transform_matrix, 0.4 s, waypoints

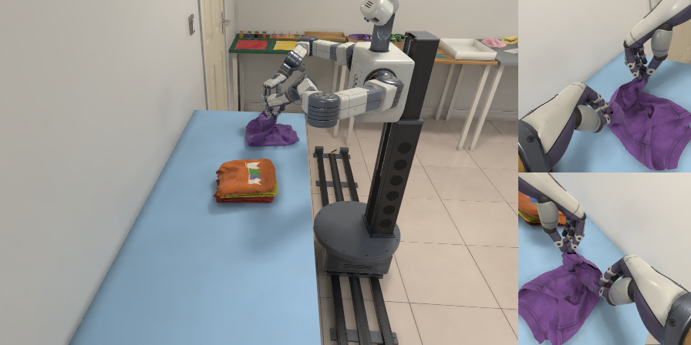R 466 -104 140, 7 22 -97, 88 44 16, 0, tips 15 43 123, 21 55 125, 4 54 125, -12 51 121, -28 52 109. L 460 25 140, 9 -22 -97, -92 35 -17, 0, tips 15 -42 123, 21 -56 126, 4 -54 125, -12 -49 121, -28 -52 109. Base. Camera 552 1505 816, -2 -84 -55, -100 1 1
right matrix: -0.465 0.882 0.071 0.466 0.870 0.441 0.223 -0.104 0.165 0.165 -0.972 0.140; gripper: 0.000; thumb: 0.015 0.043 0.123; index: 0.021 0.055 0.125; middle: 0.004 0.054 0.125; ring: -0.012 0.051 0.121; little: -0.028 0.052 0.109
left matrix: -0.373 -0.923 0.094 0.460 -0.912 0.346 -0.218 0.025 0.169 -0.167 -0.971 0.140; gripper: 0.000; thumb: 0.015 -0.042 0.123; index: 0.021 -0.056 0.126; middle: 0.004 -0.054 0.125; ring: -0.012 -0.049 0.121; little: -0.028 -0.052 0.109
base: 0.000 0.000 0.000

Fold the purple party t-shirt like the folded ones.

right matrix: -0.467 0.882 0.068 0.458 0.869 0.442 0.223 -0.104 0.167 0.163 -0.972 0.132; thumb: 0.016 0.046 0.122; index: 0.021 0.053 0.124; middle: 0.004 0.054 0.124
left matrix: -0.372 -0.924 0.092 0.450 -0.912 0.346 -0.218 0.026 0.170 -0.165 -0.972 0.132; thumb: 0.016 -0.046 0.122; index: 0.021 -0.049 0.124; middle: 0.004 -0.053 0.124
